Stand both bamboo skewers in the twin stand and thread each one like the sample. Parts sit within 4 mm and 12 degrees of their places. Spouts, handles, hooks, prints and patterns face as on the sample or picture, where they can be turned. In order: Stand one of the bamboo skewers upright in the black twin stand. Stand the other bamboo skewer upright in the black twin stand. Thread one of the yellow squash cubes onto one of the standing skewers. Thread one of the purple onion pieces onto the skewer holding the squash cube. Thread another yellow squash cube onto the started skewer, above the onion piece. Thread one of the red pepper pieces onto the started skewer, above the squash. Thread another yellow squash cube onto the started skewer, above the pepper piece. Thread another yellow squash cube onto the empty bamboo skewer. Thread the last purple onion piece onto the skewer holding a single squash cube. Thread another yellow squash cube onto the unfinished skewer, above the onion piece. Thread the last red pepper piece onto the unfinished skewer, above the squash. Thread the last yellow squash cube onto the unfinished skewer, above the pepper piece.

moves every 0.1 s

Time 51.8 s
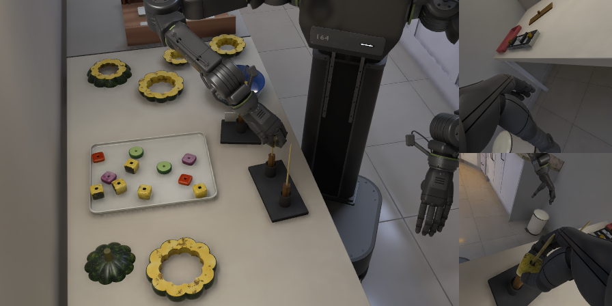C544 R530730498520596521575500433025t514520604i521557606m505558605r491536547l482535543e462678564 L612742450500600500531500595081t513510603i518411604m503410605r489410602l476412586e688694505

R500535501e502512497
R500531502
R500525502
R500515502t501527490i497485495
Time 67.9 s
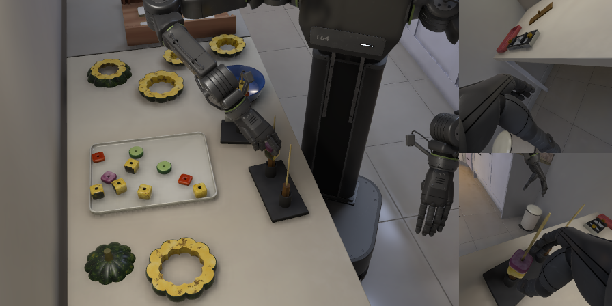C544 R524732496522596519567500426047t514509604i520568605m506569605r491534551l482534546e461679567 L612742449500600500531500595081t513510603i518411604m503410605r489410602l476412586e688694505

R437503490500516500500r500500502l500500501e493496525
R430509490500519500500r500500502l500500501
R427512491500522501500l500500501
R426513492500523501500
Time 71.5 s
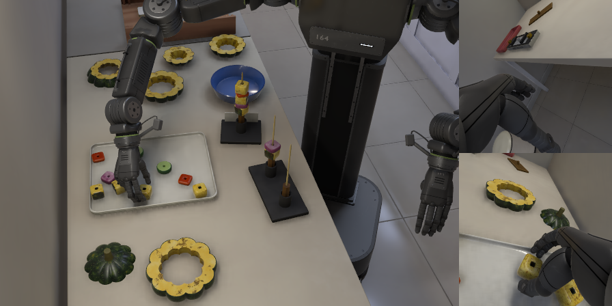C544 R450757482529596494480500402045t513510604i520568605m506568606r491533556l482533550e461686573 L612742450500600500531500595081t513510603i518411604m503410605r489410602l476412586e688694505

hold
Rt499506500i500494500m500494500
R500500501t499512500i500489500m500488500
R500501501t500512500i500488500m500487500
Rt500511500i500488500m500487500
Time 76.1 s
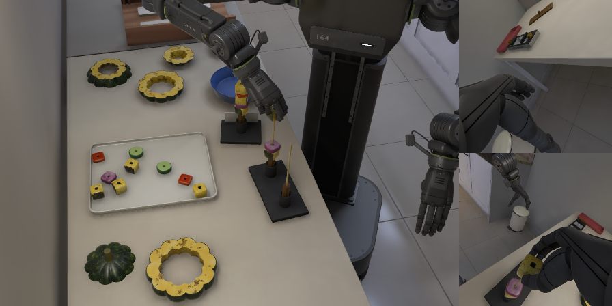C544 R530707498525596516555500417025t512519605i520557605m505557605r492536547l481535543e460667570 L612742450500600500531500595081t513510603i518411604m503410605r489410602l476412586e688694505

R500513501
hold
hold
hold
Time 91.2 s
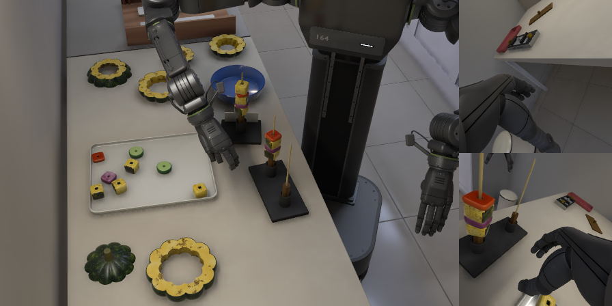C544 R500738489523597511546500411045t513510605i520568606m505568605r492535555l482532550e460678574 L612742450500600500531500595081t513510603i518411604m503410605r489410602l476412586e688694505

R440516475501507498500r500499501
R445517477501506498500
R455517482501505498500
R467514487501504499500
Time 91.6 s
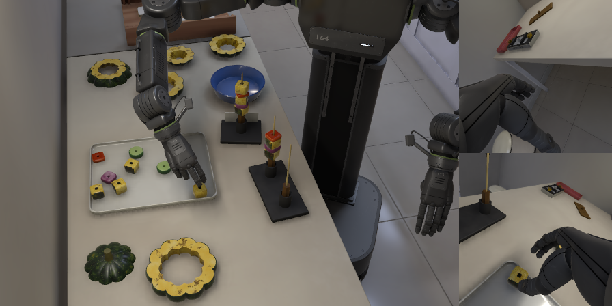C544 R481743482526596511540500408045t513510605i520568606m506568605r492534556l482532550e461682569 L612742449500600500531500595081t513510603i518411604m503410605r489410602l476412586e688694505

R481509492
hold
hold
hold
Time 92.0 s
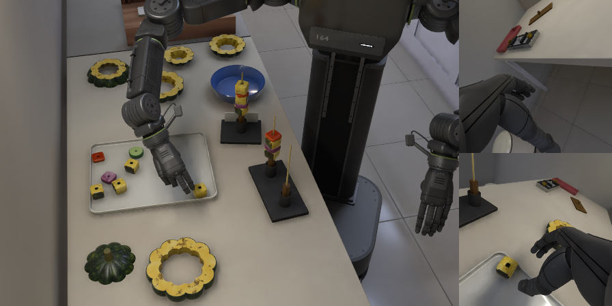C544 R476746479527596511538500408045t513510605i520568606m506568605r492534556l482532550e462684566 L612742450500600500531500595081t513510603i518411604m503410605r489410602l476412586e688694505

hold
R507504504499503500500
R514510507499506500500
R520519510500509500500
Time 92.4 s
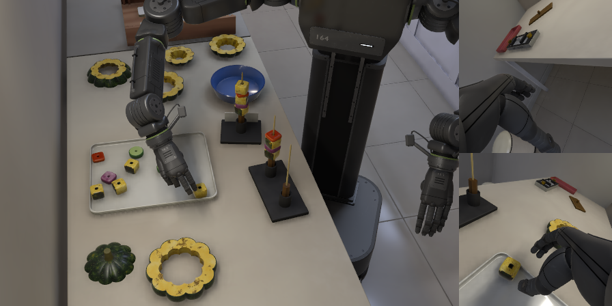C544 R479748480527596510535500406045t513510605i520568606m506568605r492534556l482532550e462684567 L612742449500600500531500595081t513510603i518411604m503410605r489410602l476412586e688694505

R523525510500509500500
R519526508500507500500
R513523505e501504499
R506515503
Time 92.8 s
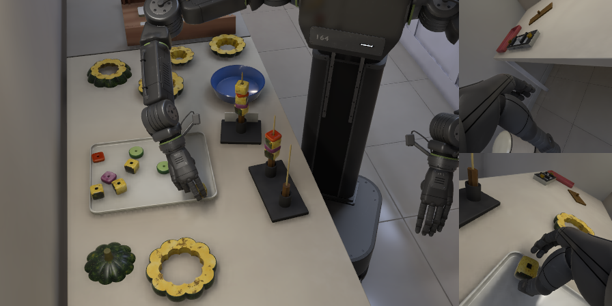C544 R484756482528596508528500404045t513510605i520568606m506568605r492534556l482532550e461685569 L612742450500600500531500595081t513510603i518411604m503410605r489410602l476412586e688694505

hold
hold
hold
hold
Rt500505500i500495500m500494500
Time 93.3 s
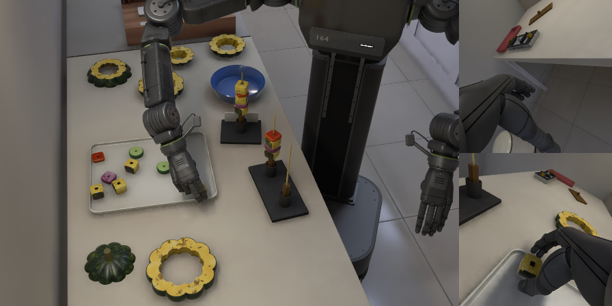C544 R484757483528596508528500404045t513510605i520568606m506568605r492534556l482532550e462686569 L612742450500600500531500595081t513510603i518411604m503410605r489410602l476412586e688694505

R501500500t500511500i500489500m500489500
Rt500511500i500488500m500488500
R501501501t500512500i500487500m500496500
Rt500505499i500498499
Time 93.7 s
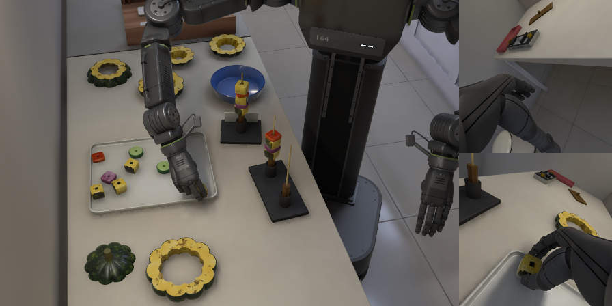C544 R485757482528596508528500404028t512519606i520558607m506561606r492534556l482532550e462686569 L612742449500600500531500595081t513510603i518411604m503410605r489410602l476412586e688694505

R500500502t501508498i499496498m499496498r500500499
Rt502514496i499493497m499492497r500500497l501500498
R500497501t502518494i499489497m499490496
R502488502t502517495
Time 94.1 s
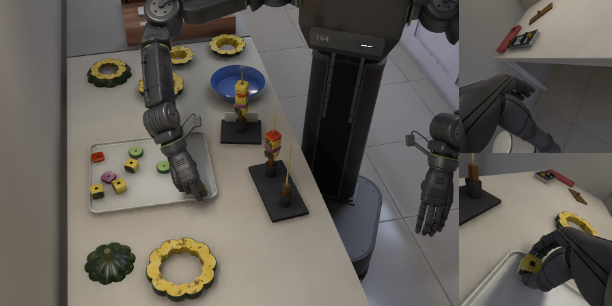C544 R485757482528596508528500404026t513520604i520558605m505561605r492534553l483532548e462686569 L612742449500600500531500595081t513510603i518411604m503410605r489410602l476412586e688694505

R506475503500499500500t502518495i499489497m500489497r500500498l501500498
R516460505500495500500m500491498r500500498
R527450507500490500500r500500498l500500498
R537444509500486500500
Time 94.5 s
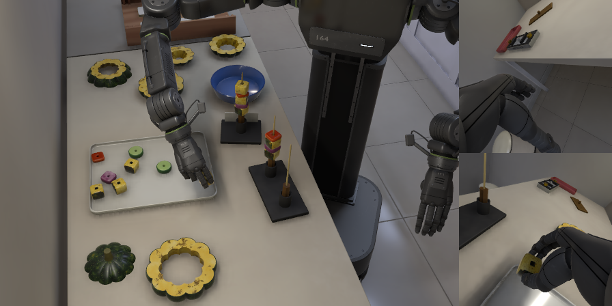C544 R488747484527596509531500405026t513520604i520558605m505559605r492533551l483533546e460681571 L612742450500600500531500595081t513510603i518411604m503410605r489410602l476412586e688694505

R543441510500483500500t501518495r500500498l500500498e499480498
R546441511500481499500e500479494
R547440512501480499500
R548441512501480499500r500501498l500501499
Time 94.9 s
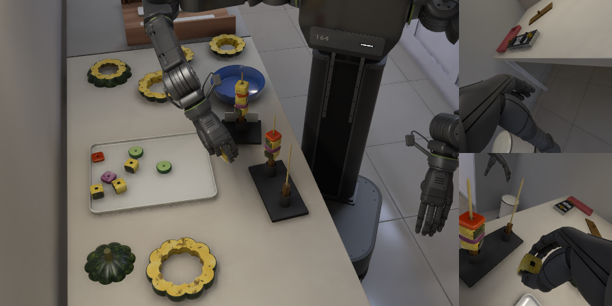C544 R502728487525596514549500413026t513520604i521558605m505559605r492533549l482533545e460675571 L612742450500600500531500595081t513510603i518411604m503410605r489410602l476412586e688694505

R548440512501480500500
R547442512500480500500
R544445511500481500500
R537454510500484499500
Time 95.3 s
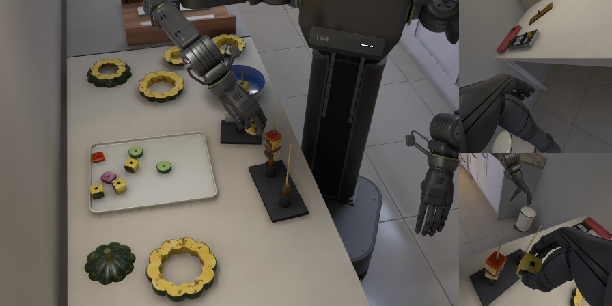C544 R517710490521596519567500425026t513520604i521558605m505559605r492534548l482533544e461669566 L612742450500600500531500595081t513510603i518411604m503410605r489410602l476412586e688694505

R528465508500488499500e507484484
R517479506e505490489
R509489503500496500500
hold
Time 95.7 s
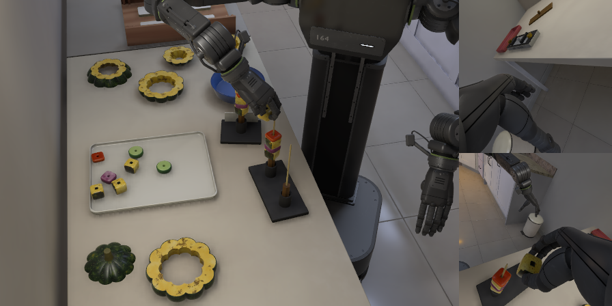C544 R524701492519596521574500433026t512520604i521558605m505559605r492534548l482533544e463665562 L612742449500600500532500595081t513510603i518411604m503410605r489410602l476412586e688694505

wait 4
R500500502
hold
hold
hold
R504500506t502519494i498488497r500501499l500501499
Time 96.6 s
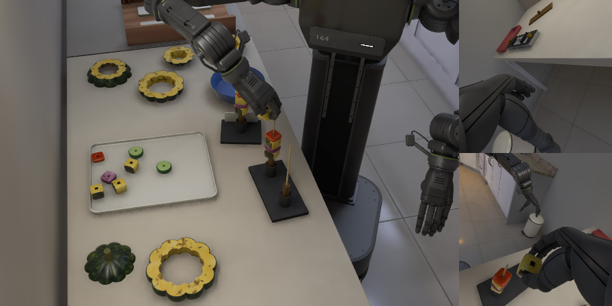C544 R524701492519596521575500433026t512520604i521558605m505559605r492534548l482533544e463665562 L612742450500600500531500595081t513510603i518411604m503410605r489410602l476412586e688694505

R508500510t502521494i498487497m500491497
R512502515
R514503517r499501499l500501500
R513505515
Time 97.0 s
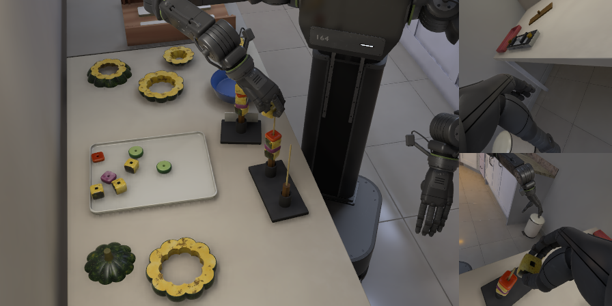C544 R527701495519596521575500433025t512520604i520558606m506559605r492535547l482535543e462665564 L612742450500600500531500595081t513510603i518411604m503410605r489410602l476412586e688694505

R510506512
R506506508
R503507505
R501508503
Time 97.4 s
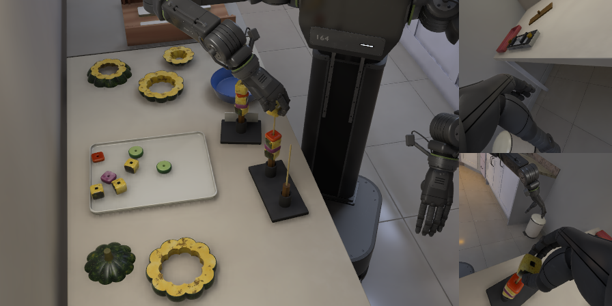C544 R530704498519596521575500433025t512520604i520558606m506559605r491536547l482535543e462666565 L612742449500600500531500595081t513510603i518411604m503410605r489410602l476412586e688694505

R501510502
R501512501
R500513501
R500516501
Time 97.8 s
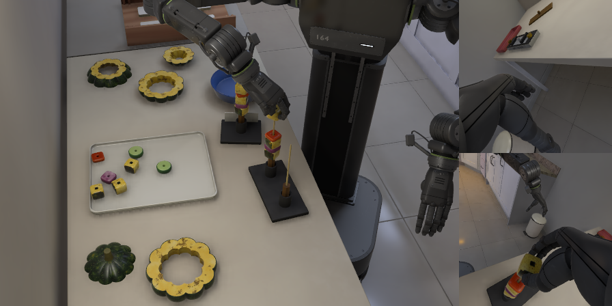C544 R530707498519596521575500433025t512520604i520557606m506559605r491536547l482535543e462668565 L612742450500600500531500595081t513510603i518411604m503410605r489410602l476412586e688694505

R500518501
R500523501e500505499
R500526501
R499528501
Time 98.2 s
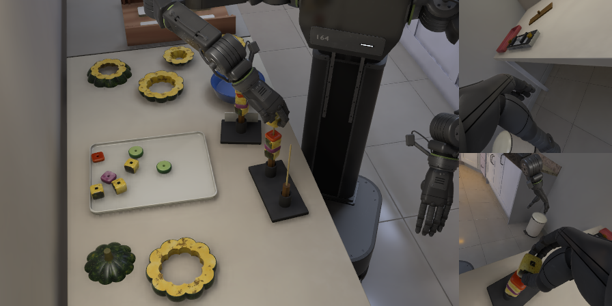C544 R530713498519596521575500433025t513520604i520557606m506559605r491536547l482535543e462669565 L612742450500600500531500595081t513510603i518411604m503410605r489410602l476412586e688694505

R500528501
R500525501
R500521501
Rt503521493
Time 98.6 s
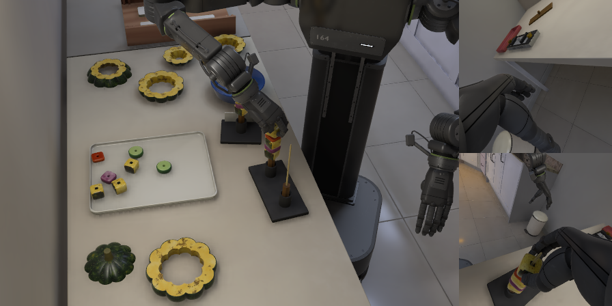C544 R530721498519596521575500433025t513520604i520557606m506559605r491536547l482535543e462672564 L612742450500600500531500595081t513510603i518411604m503410605r489410602l476412586e688694505

hold
hold
hold
R499505501501500500500
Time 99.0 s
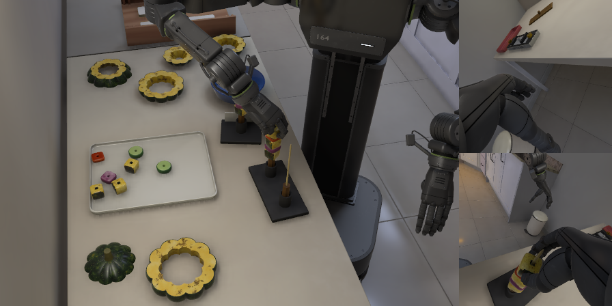C544 R530721498519596521575500433025t514520604i520557606m506559605r491536547l482535543e462672564 L613742450500600500531500595081t513510603i518411604m503410605r489410602l476412586e688694505

hold
R499505502
hold
R500504502t501511497i499493498m500496499
R500501502t499500500i500499500m500499500
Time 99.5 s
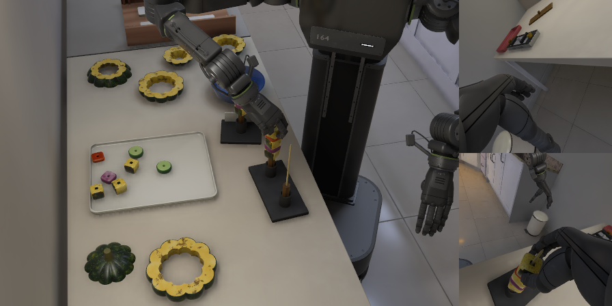C544 R530721498520596522575500433026t514520604i520557605m506559605r491536547l482535543e462673564 L612742450500600500531500595081t513510603i518411604m503410605r489410602l476412586e688694505

R499499501t500499500i500501500m500501500
Rt500499500i500502500m500502500
R499498501t500499500i500502500m500503500
R500497501t500498500i500503500m500503500
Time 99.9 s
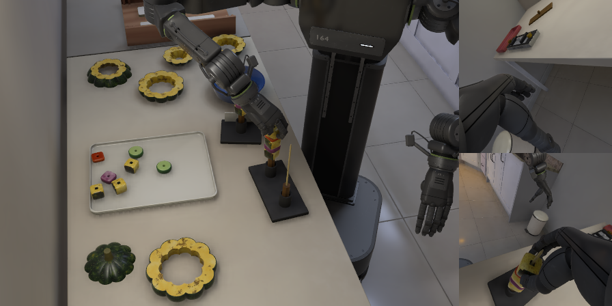C544 R530721498519596522575500433031t514517604i521560606m506561605r491536547l482535543e462672564 L612742449500600500531500595081t513510603i518411604m503410605r489410602l476412586e688694505

R498494499t500494500i500507500m500506500r500500502l500498502
R494489495t499496500i499506500m500504500r500499503l500499502
R486491490500504500500r500498506l501498505
R477500484500511500500r500499503l500500503
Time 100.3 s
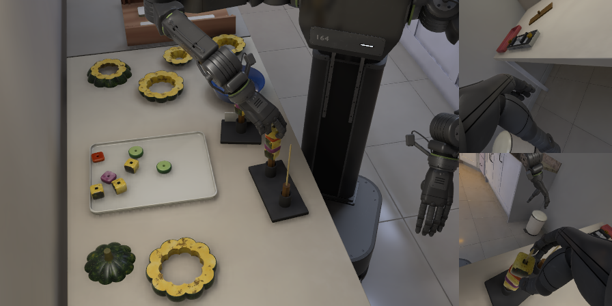C544 R527719496520596522573500432040t513513604i520566606m506566605r491534551l482533546e462672564 L612742449500600500531500595081t513510603i518411604m503410605r489410602l476412586e688694505

R469510482500518500500m499500500r500500502l500500502
R463515483499522500500r500500502l500500501
R459515486499524500500l501500501e494501517
R456511489499525500500l501500501
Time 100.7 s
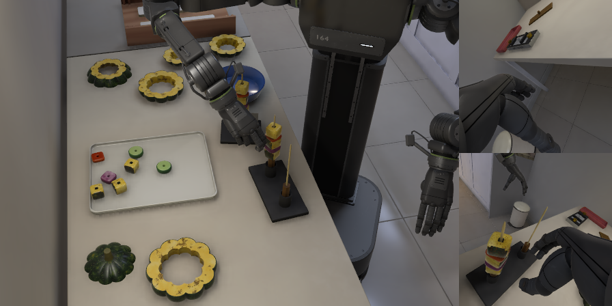C544 R516723490525596516555500417041t513513604i520566606m505566605r491534553l482533548e461673568 L612742449500600500532500595081t513510603i518411604m503410605r489410602l476412586e688694505

R455507492500526500500r500500502l500500501
R454503494500526500500l500500501
R454501496500526501500l500500501
R453499496500526501500
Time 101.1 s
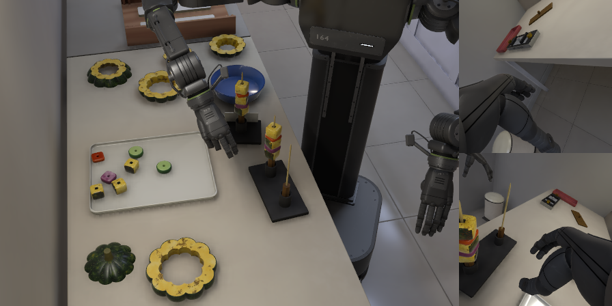C544 R501724488528596509529500404041t513513604i520566606m505566605r491534555l482533549e459673576 L612742450500600500531500595081t513510603i518411604m503410605r489410602l476412586e688694505

R453499497500526501500
R453499498499526500500
R454501499499525500500
R454502500500525500500
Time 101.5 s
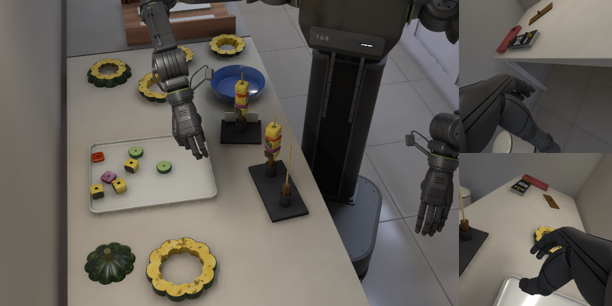C544 R485724487530595500501500400041t513513604i520566606m505566605r491534555l482533549e458673582 L612742450500600500531500595081t513510603i518411604m503410605r489410602l476412586e688694505

R454504501500525501500
R454506501500526501500
R455508502500526501500e499499509
R455510503500526500500e499500507
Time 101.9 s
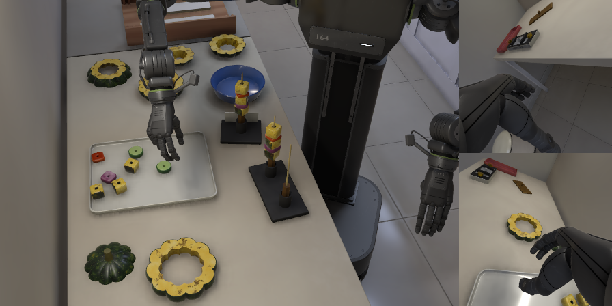C544 R470727486528596492472500404041t513513604i520566606m505566605r491534555l482533549e458673586 L612742450500600500531500595081t513510603i518411604m503410605r489410602l476412586e688694505

R455511504500526500500e499500505
R456513504500526501500e500501503
R457514504500526501500
R457515505500525501500
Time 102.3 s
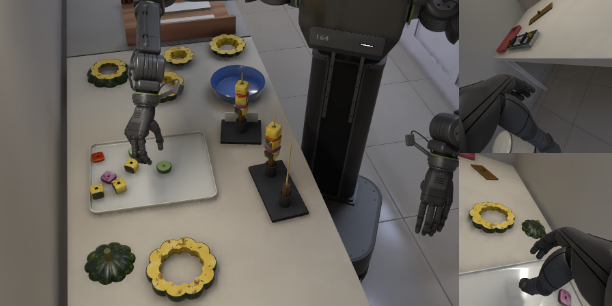C544 R456731487525596484446500416041t513513604i520566606m505566605r491534555l482533549e458673588 L612742450500600500531500595081t513510603i518411604m503410605r489410602l476412586e688694505

R457516506500525501500
R457516506500526501500
R458517506500526501500
R458516505499526500500
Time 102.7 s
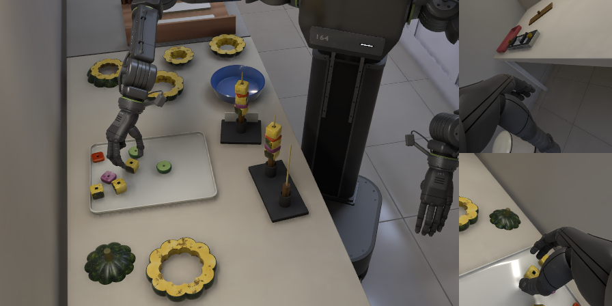C544 R443736489520596479427500432041t513513604i520566606m505566605r491534555l482533549e458674587 L612742450500600500531500595081t513510603i518411604m503410605r489410602l476412586e688694505

R458516505500526500500
R458516505500526501500
R459516505500525501500
R460516504500524501500
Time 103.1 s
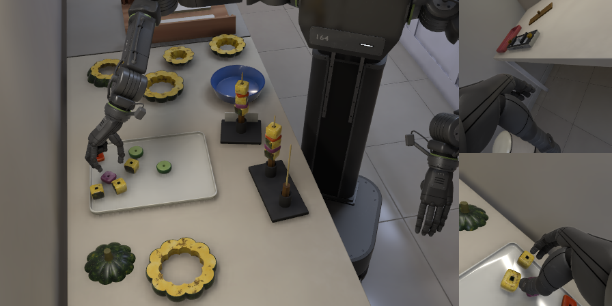C544 R428742490513596473409500458041t513513604i520566606m505566605r491534555l482533549e458676583 L612742450500600500531500595081t513510603i518411604m503410605r489410602l476412586e688694505

R465514504500522501500e503504481
R472511504500518501500e502504481
R482507503500512501500e502502487
R490503502500507500500
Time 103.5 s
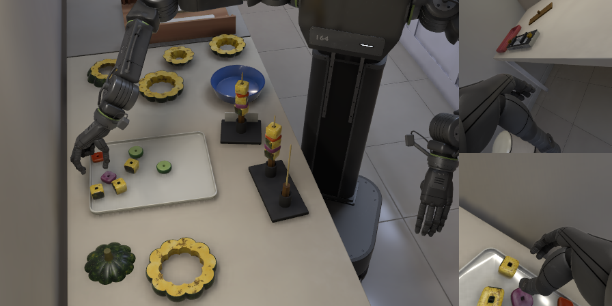C544 R418746491507596471403500476041t513513604i520566606m505566605r491534555l482533549e459678578 L612742450500600500531500595081t513510603i518411604m503410605r489410602l476412586e688694505

hold
hold
hold
hold
R503504494500498501500
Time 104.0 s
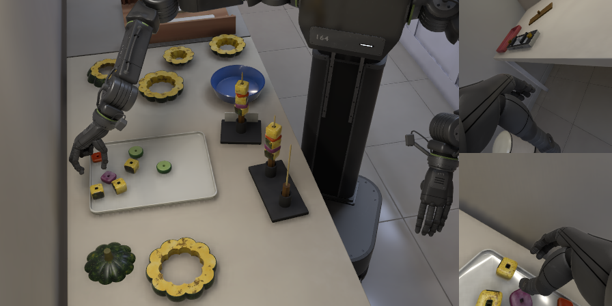C544 R418746491507596471403500478041t513513604i520566606m505566605r491534555l482533549e459678577 L612742450500600500531500595081t513510603i518411604m503410605r489410602l476412586e688694505

R504510487500496501500
R506519481500495500500
R506524479500495500500
R505525484
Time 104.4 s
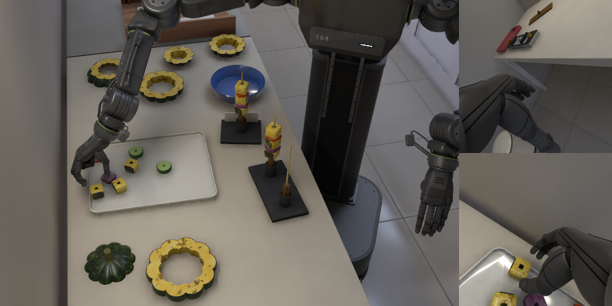C544 R419752485508596472404500473041t513513604i520566606m505566605r491534555l482533549e460681572 L612742449500600500531500595081t513510603i518411604m503410605r489410602l476412586e688694505

R504521490
R503513496
R502506499
hold
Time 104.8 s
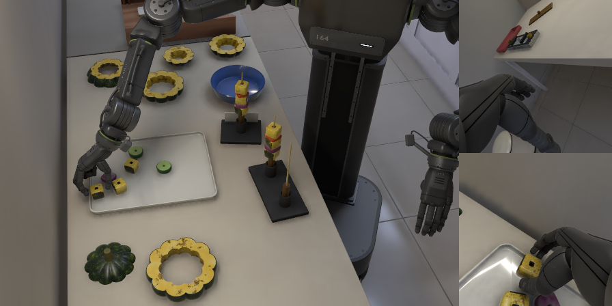C544 R420757483508596472404500472041t513513604i520566606m505566605r491534555l482533549e462683568 L612742450500600500531500595081t513510603i518411604m503410605r489410602l476412586e688694505

hold
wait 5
Rt500506501i500494500m500495501l501499501
R501500500t500511501i500489500m500489501
Rt500512500i500487500m500488500
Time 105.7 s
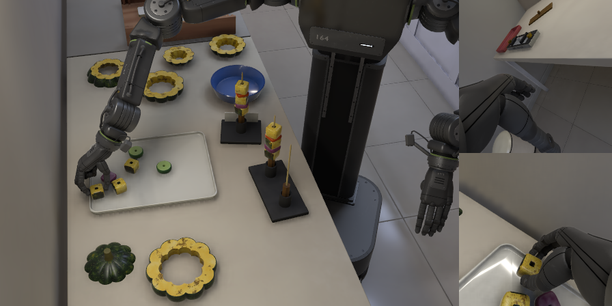C544 R420757483508596472404500472031t513517605i520561606m505561606r491534555l482533550e462684567 L612742450500600500531500595081t513510603i518411604m503410605r489410602l476412586e688694505

R501501501t500512500i500489500m500488500
R501501501t501507498i499498499m500496498l500500499
R502500501t502514496i499495498m500493496r500500498l500500498
Rt502520493i498493496m500491494l501500498
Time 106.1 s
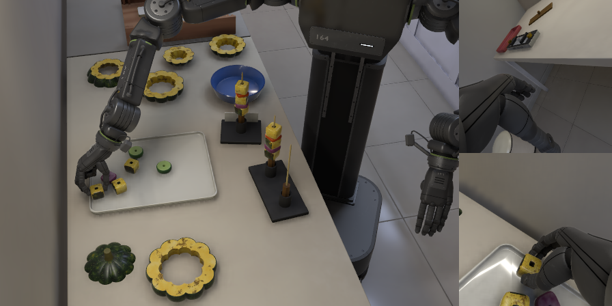C544 R420757483508596472404500472027t513520605i520559606m505561606r491534554l482533549e462684567 L612742450500600500531500595081t513510603i518411604m503410605r489410602l476412586e688694505

R502497501t502518494i499491497r500500498l501500498
R505489500m499489496r500500498l501500498
R511479500500499500500r500500498
R524471499500495500500m499491498r500500498l500500498
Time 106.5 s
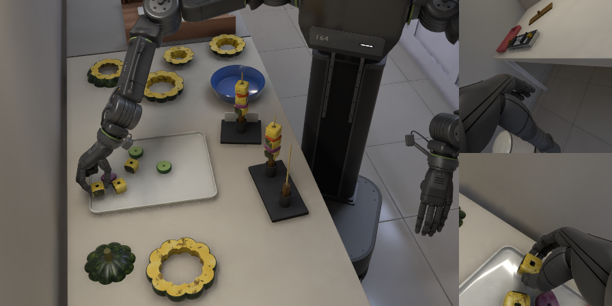C544 R422753483508596472404500472026t513520604i520559605m505559605r492534552l483533547e461683568 L612742450500600500531500595081t513510603i518411604m503410605r489410602l476412586e688694505

R538467499500490500500e494482519
R550468498500484500500r500500498l500500498e494483519
R556470498500479500500e495486519
R559473497500476499500t501516496r500500498l500501498e496488516
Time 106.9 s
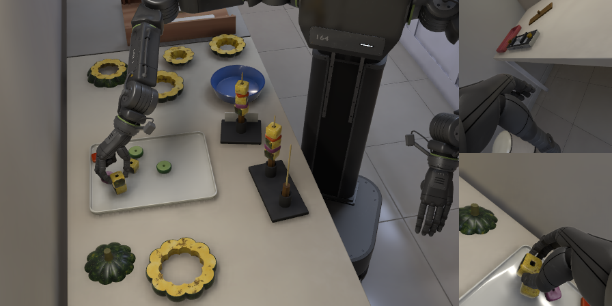C544 R437744482512596474410499456026t513520604i520559605m505559605r492534550l482533545e459677575 L612742450500600500531500595081t513510603i518411604m503410605r489410602l476412586e688694505

R560473496500475499500
R560473496500475499500
R560472496500475500500m500492497r500501499l500501499
R560471495500475500500
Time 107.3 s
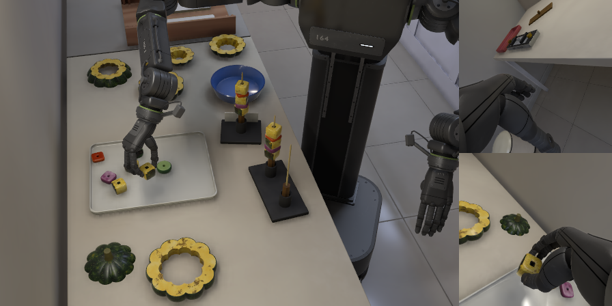C544 R456735480519596478426499433026t513520604i520558605m505559605r492534548l482534543e459674579 L612742450500600500531500595081t513510603i518411604m503410605r489410602l476412586e688694505

R560471495500474499500
R559470494500474499500
R559470494500474499500t501517495r500501499l500501500e502488492
R559470494500474500500
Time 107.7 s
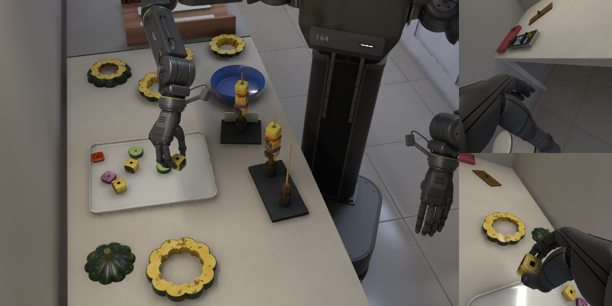C544 R475726478524596484447500415026t513520604i520558605m505559605r492535548l482535543e459672578 L612742450500600500531500595081t513510603i518411604m503410605r489410602l476412586e688694505

R560471494500475500500
R560471493500475499500
R560471493500475499500
R560471493500474499500
